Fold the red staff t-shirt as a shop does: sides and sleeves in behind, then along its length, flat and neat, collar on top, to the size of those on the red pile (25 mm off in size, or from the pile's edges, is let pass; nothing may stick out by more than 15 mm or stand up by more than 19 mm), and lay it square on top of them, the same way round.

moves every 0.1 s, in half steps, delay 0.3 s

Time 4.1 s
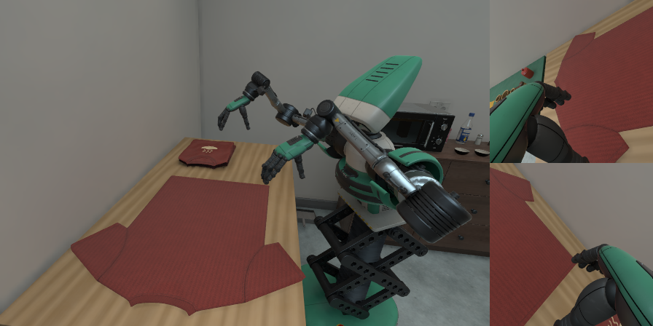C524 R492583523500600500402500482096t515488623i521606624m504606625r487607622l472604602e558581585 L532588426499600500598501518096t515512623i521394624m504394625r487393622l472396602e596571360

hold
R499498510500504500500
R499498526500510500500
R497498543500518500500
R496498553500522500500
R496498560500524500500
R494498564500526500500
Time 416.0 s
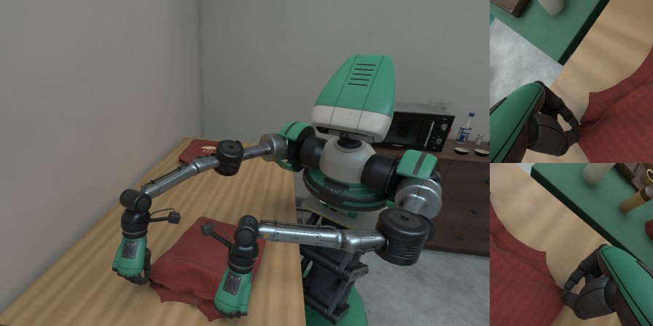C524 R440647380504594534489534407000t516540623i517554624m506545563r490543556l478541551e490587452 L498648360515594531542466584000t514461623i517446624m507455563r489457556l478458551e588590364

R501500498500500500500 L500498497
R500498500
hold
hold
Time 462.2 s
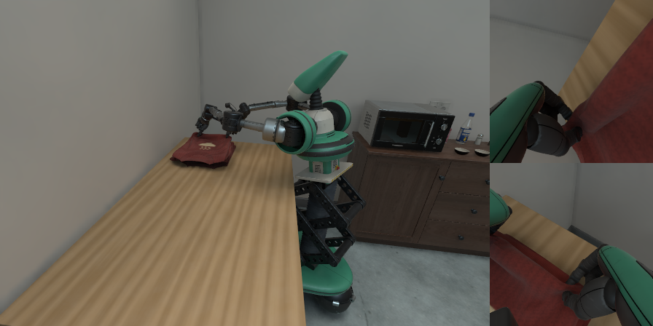C524 R476638650458585469487528595000t514539623i516557624m507545563r490543556l478542551e581583668 L430638654447584488500485401000t517461623i516442624m507455562r490457556l478458551e489586560

R502506510493500499500 L502504510494500500500
R502506507493500499500 L501506508494500500500
R502506507 L501506508494500500500
R500508506496500499500 L502508507494500500500
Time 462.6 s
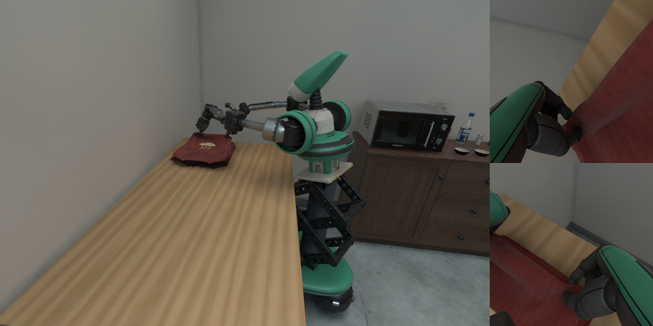C524 R476639652458584467489532594000t513539623i516557624m507545563r490543556l478542551e581584668 L430639655447583485499481402000t517461623i516442624m507455562r490457556l478458551e491586565

R500508506496500499500 L502508504494500500500
R500506503496500499500 L502506504
R500502503
L502500501
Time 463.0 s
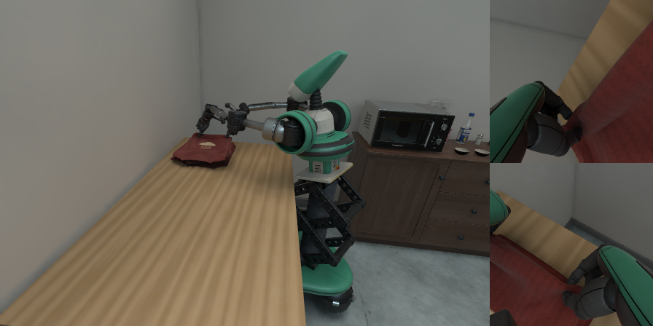C524 R476640653459583463489535593000t514539623i516557624m507545563r490543556l478542551e582586669 L430640657447583481500477403000t517461623i516442624m507455562r490457556l478458551e494587570

L500500500
hold
hold
hold
hold
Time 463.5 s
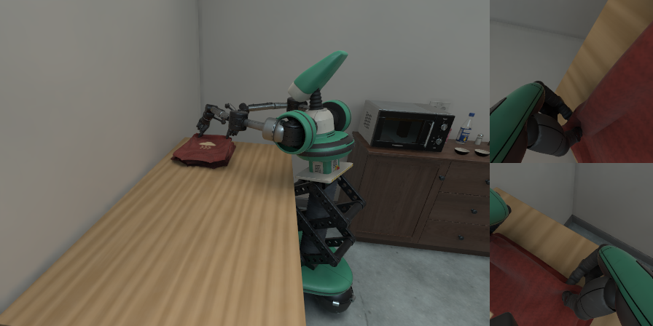C524 R476641653459583462489537592000t514539623i516557624m507545563r490543556l478542551e582586669 L430641657447582480500476403000t517461623i516442624m507455562r490457556l478458551e495588572

hold
L499500502
hold
hold
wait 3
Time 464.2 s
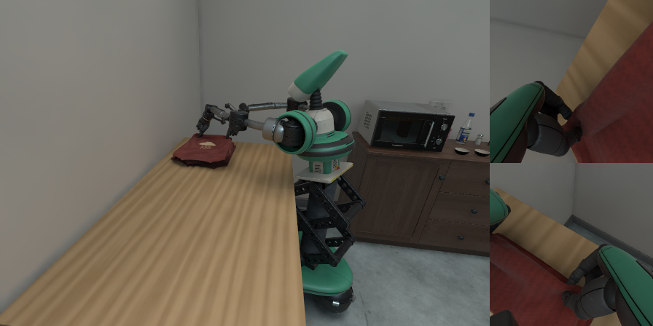C524 R476641653459583462489537592000t514539623i516557624m507545563r490543556l478542551e582586669 L430641657447582480500476403000t517461623i516442624m507455562r490457556l478458551e496588572

R503502505502500501500t503512496 L503500505503500500500t500488495i502514495
R504504511t502506498i501493498m500500502r500498502l500499501 L504502511506500500500t499494498i501508498m500501503r500502502l500500501
R502504513504500501500t502496500i500502500m500497506r500499504l501498505 L504502511507500501500t499504500i500499500m500501507r500502504l501502505
R501500511504500501500t501493501i499505501m499500507r500499506l501497506 L502500510508500499500t499507501i500496501m500502509r500502509l501503507
R501498508504500501500t501487501i499511501m499499505r500499505l501498507e502490501 L499496507508500499500t499513501i499490500m499500508r500501508
R501496508504500501500t500491501i499507501m500500503 L499494507508500499500t499508501i499494500r500501505l500501504
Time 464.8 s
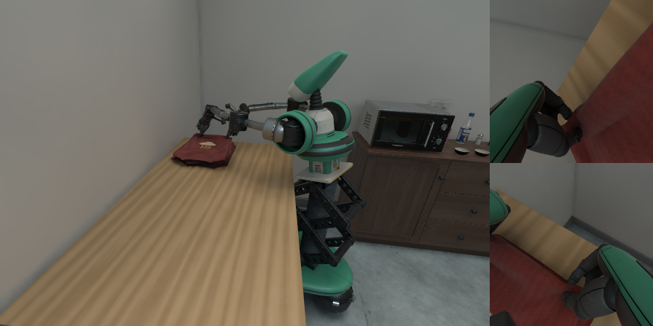C524 R476642655459583463489536593000t514539623i516557624m507545564r490542557l478541552e582587669 L431642659447583482500478402000t516462623i516442625m507456564r490458557l478458552e496588572

R499494507506500500500t500491500i499508500m500500502r500500502 L501492508509500502500t500510500i499492500m500500502r500500502
R499494507506500500500t500498500i500501500m500500502r500500502 L501490508510500501500t500502500i499498500m500500502r500500501e492490491
R500492506506500500500t500494500i500506500m500500502 L500488506508500499500t501506500i500494500
R502488507504500501500t500498500i500502500m500500502r499500502 L500486506508500499500t500501500i500498500
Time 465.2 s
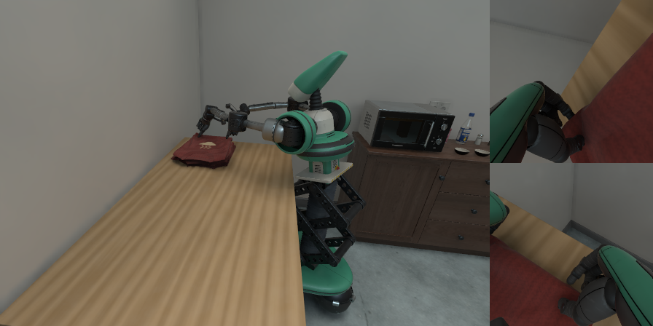C524 R476641657458584465489533594013t515527624i515566625m506543570r490541562l479539559e583585670 L431641661447584486499484401013t515473624i515434625m506456573r490460565l479461559e495589571

R502484507504500501500t500493500i500508500m500500502 L500484506508500499500t500507500i500493500
R500482506504500501500r500499501 L502480504507500501500
R499474502m500500501r500499501 L500472503506500500500i500495500
R500466500 L500466500506500500500
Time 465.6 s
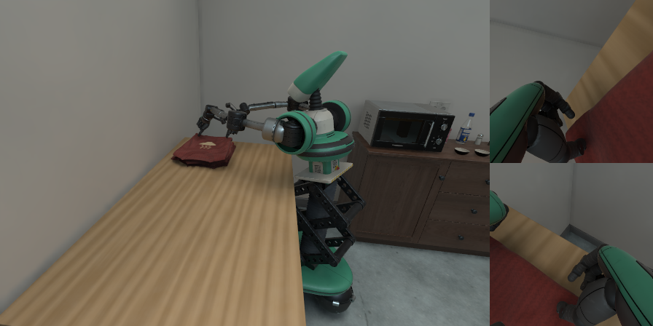C524 R476640658458585468489530595020t515523624i515571625m506543573r490541565l479539559e583584670 L431639663447584492499490401020t515477624i515429625m506456574r490459566l479461559e493587569

R501460498500498500500 L501460498506500500500
R501458498 L501458498504500501500
R501458498 L501458496504500501500
R503460497500498500500e500478497 L501460493504500498500
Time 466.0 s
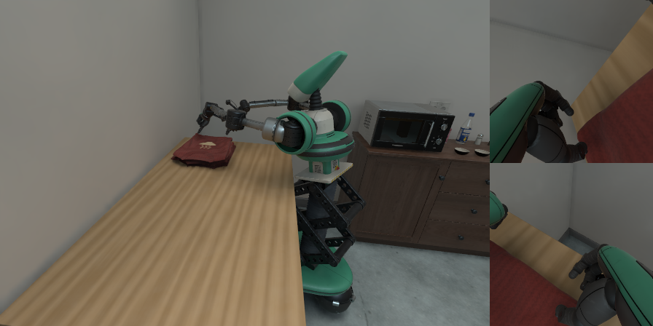C524 R476634659458585470489528595027t515518624i515576625m506543574r490540566l479539559e583582670 L431633663447585495500494400027t515482624i515424625m506456574r490459566l479461559e492586567

R504460495e506476500 L503462484504502498500
R507460492497496500500 L505462476504502498500
R512460489496496499500 L509462465
R513458488496496499500 L511460460501500498500
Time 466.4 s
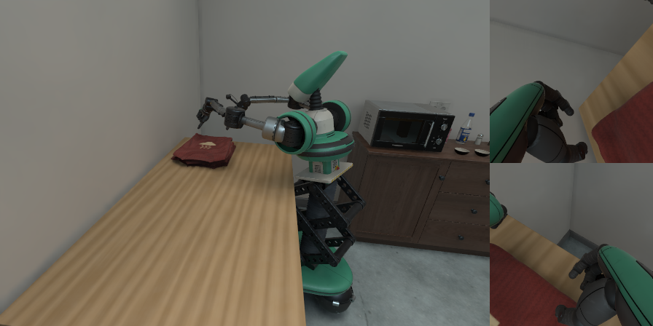C524 R476626659458585469487528595027t515518624i515576625m506543574r490540566l479539559e584579670 L431625663447585498499497400028t515483624i515424625m506456574r490459566l479461559e491582564

R517460486496496499500 L514460448501502498500
R520462483493494499500 L514464441503502497500e481480430
R523462480493494499500 L517464432501502496500e485476426
R524460479493494499500 L518464428
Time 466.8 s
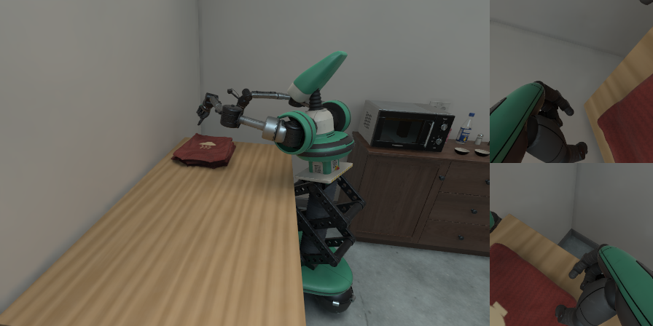C524 R479618657459585466485530594027t515518624i515576625m506543574r490540566l479539559e585575670 L433617655448585500499499400028t515483624i515424625m506456574r490459566l479461559e487578555

R526462480493494499500 L520464425498502496500
R525462477492494501500 L522464423498502496500
R524464479490494499500 L522462423498504496500
R524462479491494498500 L520462425498504496500
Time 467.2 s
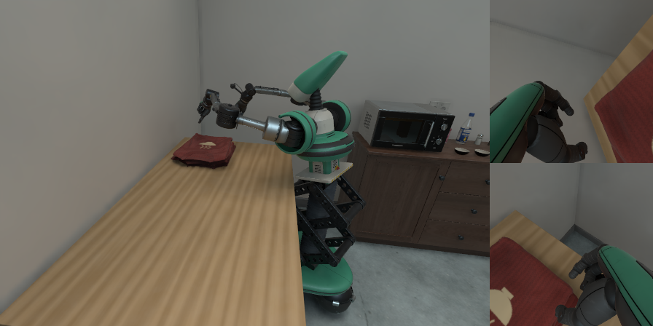C524 R483610653461583460481535592027t515518624i515576625m506543574r490540566l479539559e588573672 L436609642449586502497501400028t515483624i515424625m506456574r490459566l479461559e484574539

R524462481493494499500e514486505 L519460429497502495500
R523462483493494499500e516480503 L518460434497502495500
R521462482493494499500e511486502 L518460436
R521462482493494499500e511488502 L521460436498502496500
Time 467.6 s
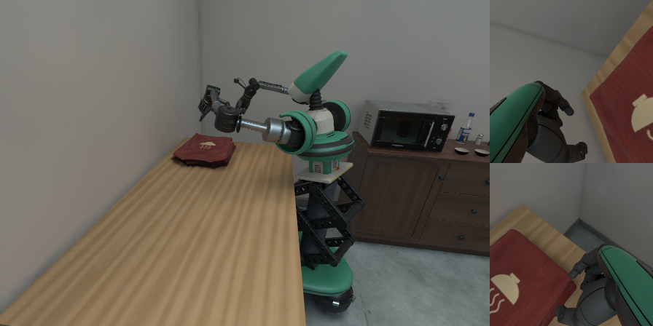C524 R488602648463581454478540589027t515518624i515576625m506543574r490540566l479539559e592571673 L441602627451587503495501400028t515483624i515424625m506456574r490459566l479461559e484573524

R521464482493494499500 L520460435498502496500
R522464484496494499500 L520462435498504496500
R521464482496494499500 L520462435
R521464482496496499500 L521462436500502497500
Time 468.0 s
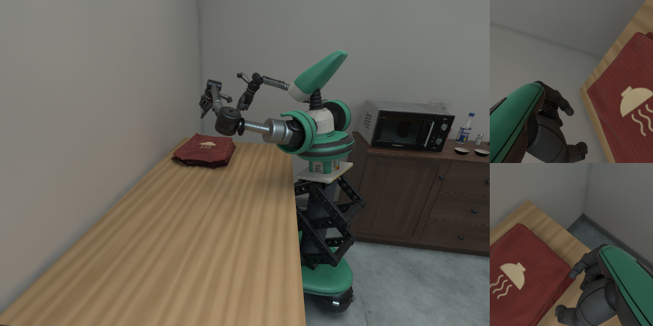C524 R493594645465578449475545586027t515518624i515576625m506543574r490540566l479539559e594568674 L445594613453588503494500400028t515483624i515424625m506456574r490459566l479461559e486573512

R521464482496496499500 L523462435500502497500
R521466482496496499500 L523462435
R520466483496496499500 L521464436500502497500
R520468483496496499500 L520466438
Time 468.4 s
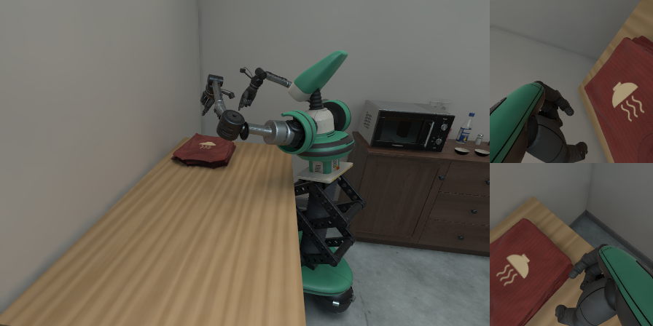C524 R497587641467577445472547584027t515518624i515576625m506543574r490540566l479539559e596566674 L449586600454589504492500400028t515483624i515424625m506456574r490459566l479461559e489574502

R520470483497496500500 L521466439500502497500
R520472483497496500500 L521468439
R519472485 L522468442498502499500
R519472485498498499500 L520470443498502499500
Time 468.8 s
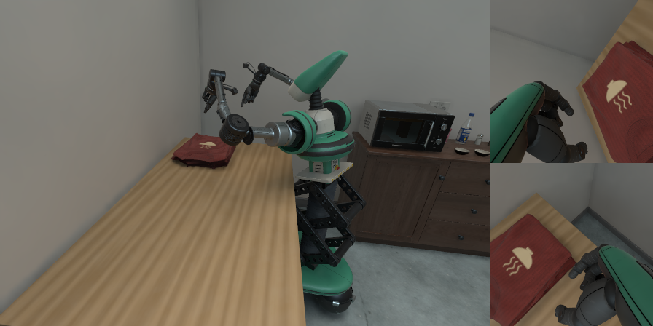C524 R501580637469576442470550581027t515518624i515576625m506543574r490540566l479539559e598563674 L454579587455589505491501400028t515483624i515424625m506456574r490459566l479461559e493576493

R519474485496496499500 L519472445500502497500
R517478486 L519472445
R517478486497496500500 L519474448
R517478486e508484497 L519474451
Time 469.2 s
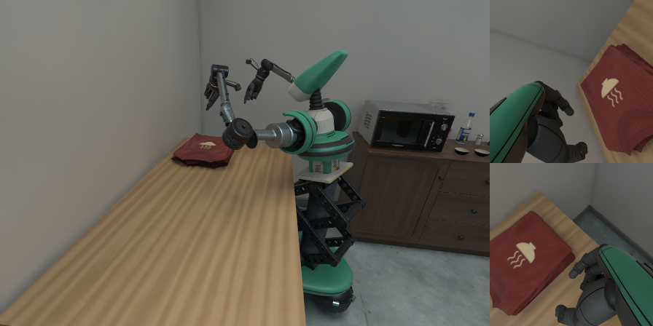C524 R505574634470575441469551580027t515518624i515576625m506543574r490540566l479539559e599561674 L458573575456590505490501401028t515483624i515424625m506456574r490459566l479461559e496578487

R516480488498496499500 L518476455500502497500
R515482489 L517480456
R512484489497498500500 L516482458
R512486489497498500500 L514482462
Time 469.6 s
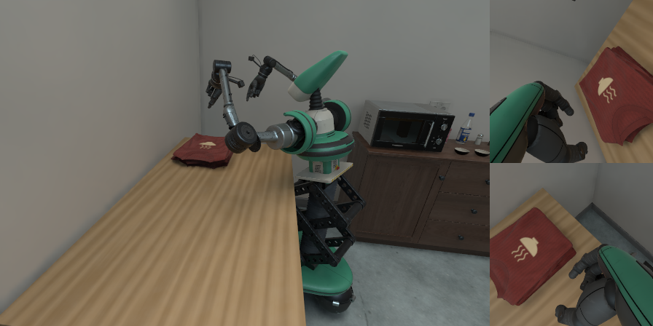C524 R509570631472574439467552578027t515518624i515576625m506543574r490540566l479539559e600560674 L462567565457590506489501401028t515483624i515424625m506456574r490459566l479461559e500580483

R514488491 L513482467
R512488492498498499500 L511486470498502499500
L507492480
L504496493
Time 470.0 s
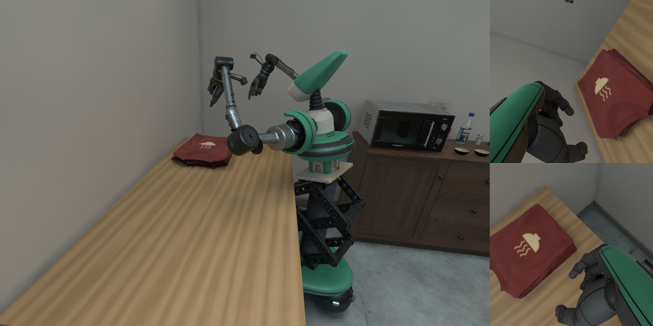C524 R512567629473573437466554577027t515518624i515576625m506543574r490540566l479539559e601558673 L465564557458590506489502401028t515483624i515424625m506456574r490459566l479461559e502581480

hold
hold
hold
hold
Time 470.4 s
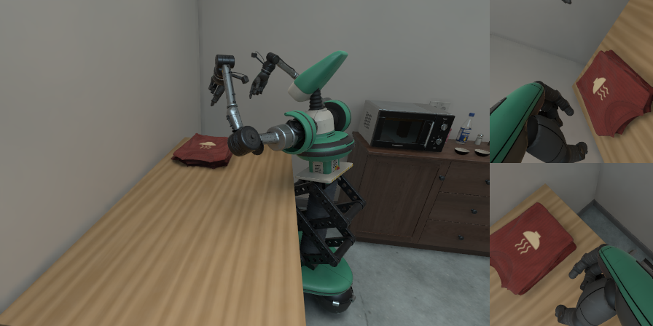C524 R513566628474573437466554577027t515518624i515576625m506543574r490540566l479539559e601558673 L466562553458591506488501401028t515483624i515424625m506456574r490459566l479461559e503581479

L500512500504498498500
L500526500505496497500
L501536498507496495500
L501538498508496494500
L502542501509494492500e518530479
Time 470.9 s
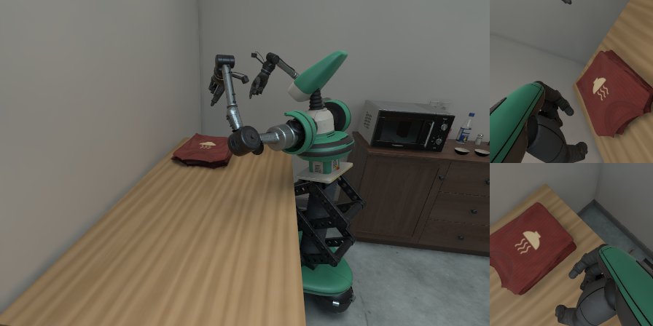C524 R513566628474573436466554576027t515518624i515576625m506543574r490540566l479539559e601558673 L466563554458591507488502401028t515483624i515424625m506456574r490459566l479461559e503582479

L500546503509494492500t500497500i500502500e523532480
Re497500500 L500550503509494492500t500495500i500505500e524534481
L500552503511494491500
L503554503511494491500m500500499
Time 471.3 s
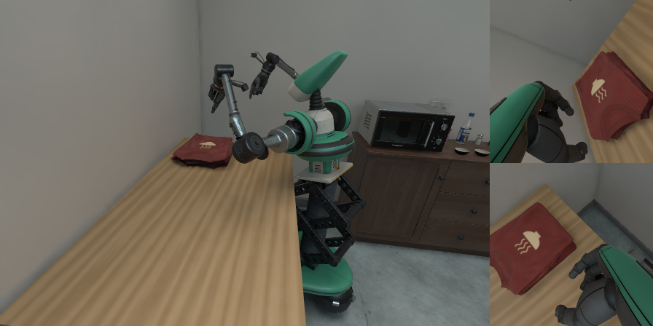C524 R513566628474573436465554576027t515518624i515576625m506543574r490540566l479539559e601558673 L467571554462592510492508401028t515483624i515424625m506456574r490459566l479461559e507587474

L502560504511492491500t501491499i501508499m500500498r500500498l500500499
L500560506512492489500t500498500i500503500m500500499r500501500l501500500
L499562507512492489500t501493499i501508499m500500499r500500499l500500499
L500562506514492491500t499504501i499497501m500500501r500500501l500500501
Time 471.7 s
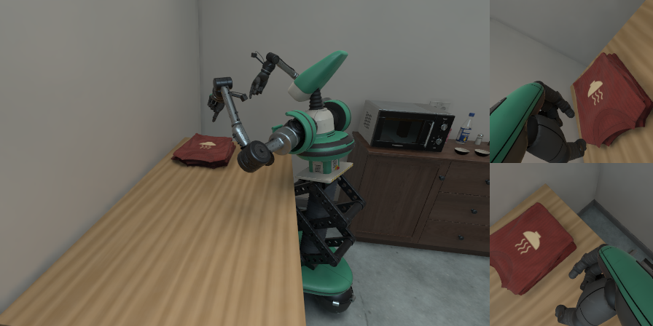C524 R513566628474573436465554576027t515518624i515576625m506543574r490540566l479539559e601558673 L467582554467593515497515401021t515478624i515428625m506456574r490459566l479461559e513594470

L502562507514494491500t499500500i499500500
L502562507514494491500t500499500i500501500e539532486
L501562508514494491500t501492498i501509498m500500499r500500499l501500499
L499562510515494492500t500498500i500502500m500500501r500500501l501500500
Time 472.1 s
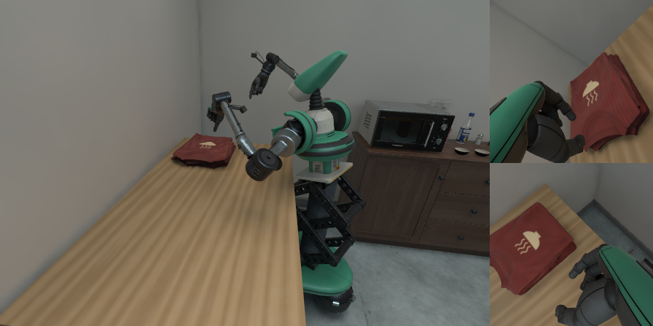C524 R513566628474573436466554576027t515518624i515576625m506543574r490540566l479539559e601558673 L467595556472594521504523403012t516473624i516434625m506457573r490460565l479461559e521599466

L501564511515494492500t500493499i500506499m500500499r500500499l500500499
L501562511514494493500t499501501i499498501m500500501r500500501l500500501
L499560513514496493500t500503501i499497501
L500558516514496493500i499496501e521522497
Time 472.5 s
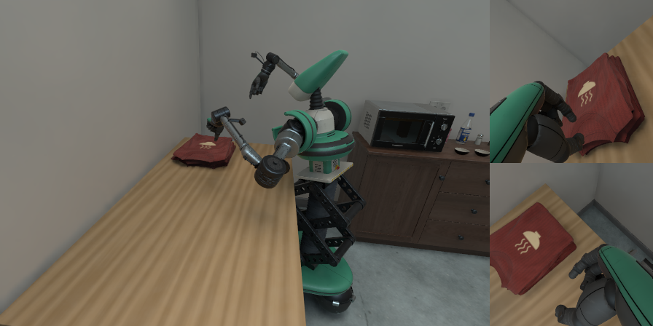C524 R513566628474573436466554576027t515518624i515576625m506543574r490540566l479539559e601558673 L467608558477593529510532406008t516470623i516437624m506457573r490460565l479461559e528604463

L500556516514496493500
L500554518514496493500
L500550518514496493500
L501548517512496495500
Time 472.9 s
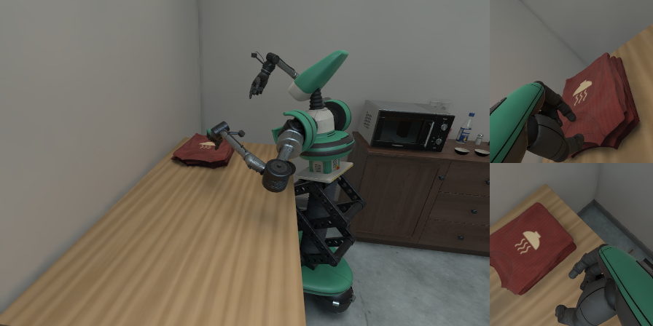C524 R513566628474573436465554576027t515518624i515576625m506543574r490540566l479539559e601558673 L467620561480591538514541410011t515472624i515434626m506457574r490460566l479461560e533608462

L501546517511498496500
L498542517511498496500
L498538517510498495500
L498532514510496495500
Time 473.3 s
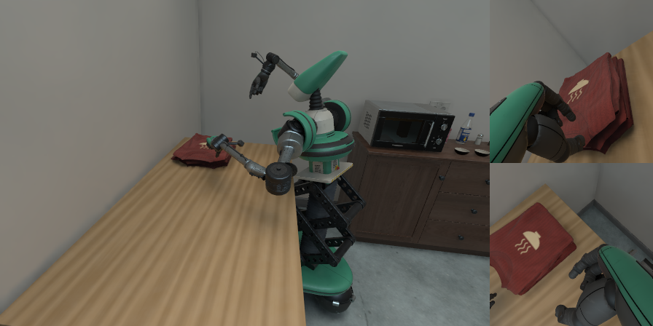C524 R513566628474573436466554576027t515518624i515576625m506543574r490540566l479539559e601558673 L468631565483588545519548414012t515473625i515434626m506457574r490460566l479461560e535610462

L501528511508498497500
L500518506504498498500
L500506503
hold
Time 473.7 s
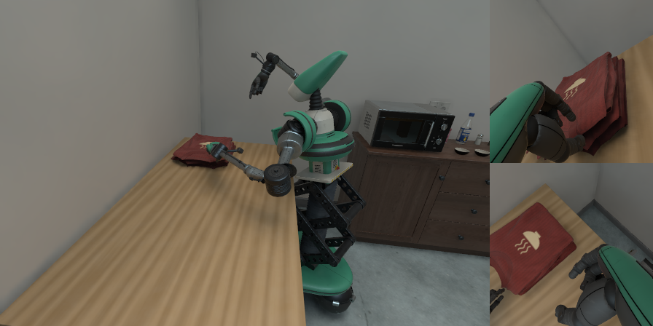C524 R513566628474573436466554576027t515518624i515576625m506543574r490540566l479539559e601558673 L467639568485585551522553418012t515473625i515434626m506457574r490460566l479461560e535612463

hold
L503502500502500501500e507514504
L504506501504500501500e509518505
L505508504506500502500
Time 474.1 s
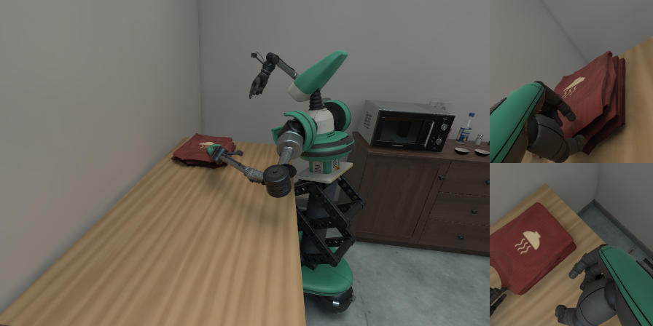C524 R513566628474573436466554576027t515518624i515576625m506543574r490540566l479539559e601558673 L467642569486584553523554419012t515473625i515434626m506457574r490460566l479461560e535613464

L505510507509502502500
L505508510509502502500
L505506510507500501500
L501502511
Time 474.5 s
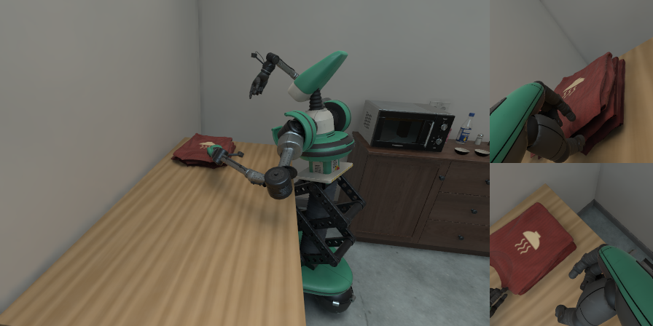C524 R513566628474573436466554576027t515518624i515576625m506543574r490540566l479539559e601558673 L468643570485583554522556420012t515473625i515434626m506457574r490460566l479461560e536616464

L501502514502500501500
L497500519
L494500522t500499500
L493500520
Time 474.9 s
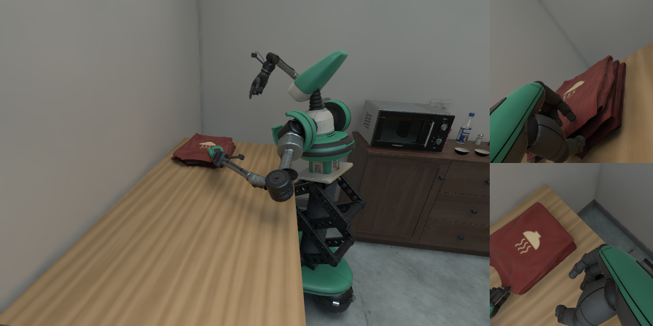C524 R513566628474573436465554576027t515518624i515576625m506543574r490540566l479539559e601558673 L469644572484580558521560423013t515474625i515434626m506457574r490460566l479461560e537619465

L494502516t500498500
L496502510500500500500t500498499
hold
hold
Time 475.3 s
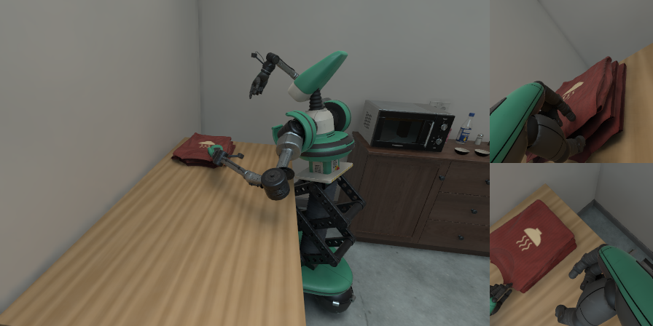C524 R513566628474573436466554576027t515518624i515576625m506543574r490540566l479539559e601558673 L468644575484580558521560423014t515474625i515434626m506457574r490460566l479461560e533617466

Lt500498500
L500498500
L500496497506500502500
L500496497513500503500
L501494496517500505500
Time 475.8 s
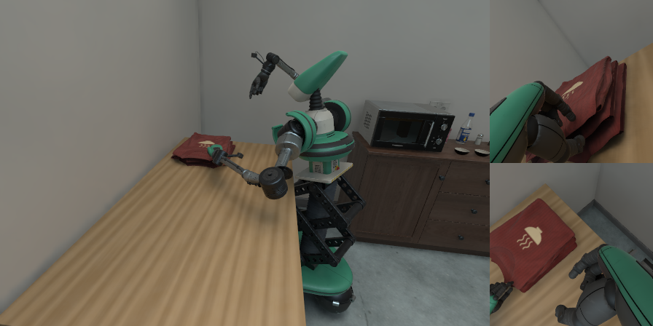C524 R513566628474573436466554576027t515518624i515576625m506543574r490540566l479539559e601558673 L467644577484580558521560423013t515473624i515434626m506457574r490460566l479461560e532617466

L500494497516500503500e528538511
L500496503511500502500e509514505
L499500510t499500500
L498500511t500501500
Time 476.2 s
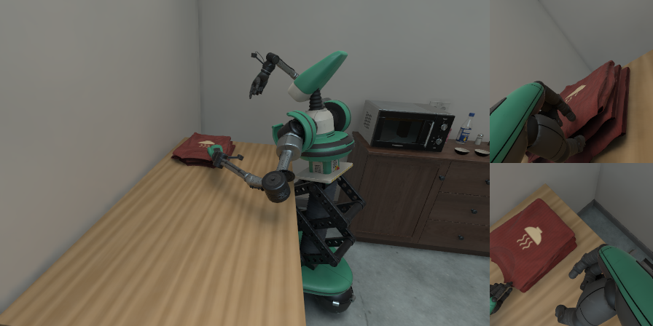C524 R513566628474573436466554576027t515518624i515576625m506543574r490540566l479539559e601558673 L467643576482575563520566427013t515473625i515434626m506457574r490460566l479461560e536623468

L500500497
hold
Lt500501500
hold
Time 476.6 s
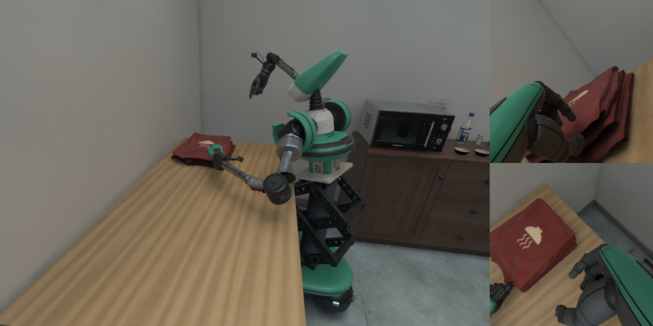C524 R513566628474573436465554576027t515518624i515576625m506543574r490540566l479539559e601558673 L467643577482572567519570431011t515472624i515434626m506457574r490460566l479461560e536624468

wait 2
L500500503
L500500506
L498500509
L500500500
